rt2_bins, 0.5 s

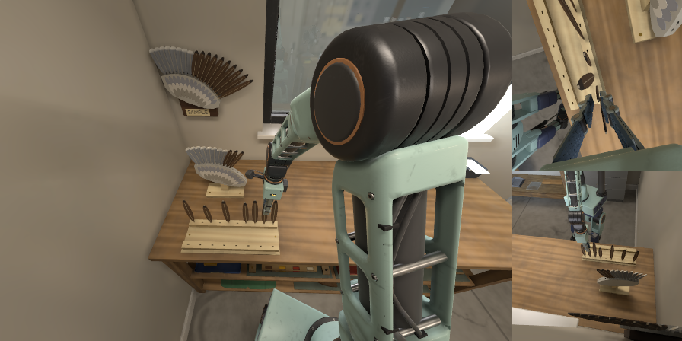R 356 282 149, -3 8 -100, 92 38 0, 18. Base. Head 24 45. Camera -6 168 737, 65 29 -71, 41 -91 0

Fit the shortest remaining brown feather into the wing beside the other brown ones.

0 129 129 139 128 128 128 255 128 128 128 128 128
